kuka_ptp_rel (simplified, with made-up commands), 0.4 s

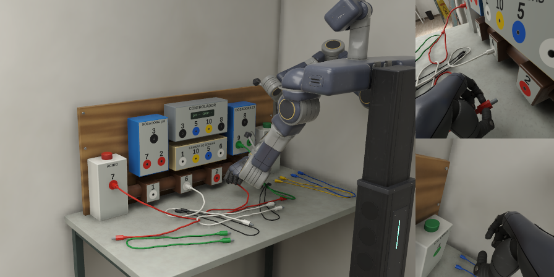R joints 12 112 -112 92 77 -115 158, 506 -183 319, 30 -29 -91, 8 -94 33, 13, tips 17 27 106, 17 67 107, 6 43 74, -10 40 66, -21 39 59. L joints 0 35 -57 72 -12 -104 144, 528 79 57, 44 -7 -89, -5 -100 5, 2, tips 19 -35 107, 18 -59 109, 6 -45 63, -10 -43 56, -22 -42 51. Torso joints 644. Base. Camera -933 1378 769, 75 -60 -26, -62 -78 1

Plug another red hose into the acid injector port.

R: PTP_REL {A1 0.03, A2 0.03, A3 0.03, A4 0.12, A5 0.03, A6 -0.04, A7 0.10}
R: GRIP(13.2)
L: PTP_REL {A1 -4.63, A2 5.61, A3 4.13, A4 -12.73, A5 3.12, A6 6.00, A7 1.77}
L: GRIP(0.0)
